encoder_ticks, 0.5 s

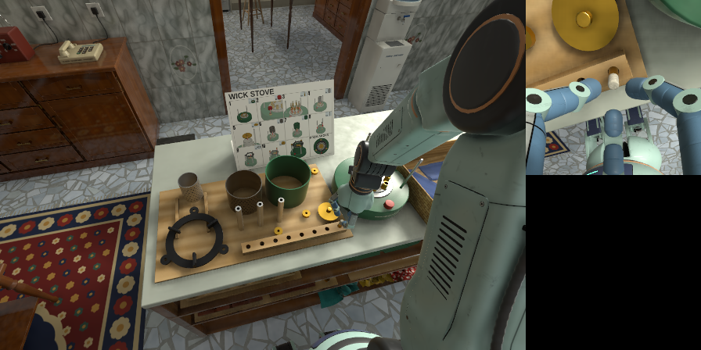R joints 19 20 127 5 27 116, 347 -124 910, 0 0 -100, -76 -65 0, 26, tips 0 -21 147, 19 10 146, -19 11 146. Torso joints 287. Base. Head -12 50. Camera 47 194 1534, 63 -13 -77, -21 -98 0
2263,2271,3490,2104,2359,3373,26,0,-21,147,19,10,146,-19,11,146,287,0,0,2048,1910,2616

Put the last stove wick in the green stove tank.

2263,2301,3489,2112,2329,3365,26,0,-21,147,19,10,146,-19,11,146,287,0,0,2048,1910,2616
